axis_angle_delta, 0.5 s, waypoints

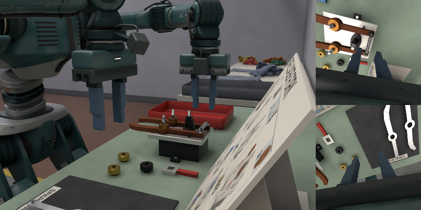R 453 -267 152, -1 0 -100, -16 -99 0, 41. L 556 -14 131, 0 0 -100, 100 -1 0, 29. Base. Camera 727 -672 294, -40 89 -24, 91 40 -2

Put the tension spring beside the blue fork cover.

right position: 0.0 0.0 0.0
left position: 0.0 0.0 -5.1; rotation: -0.88 0.46 -0.09 0.5; gripper: 1.7
base: 0.0 0.0 0.0
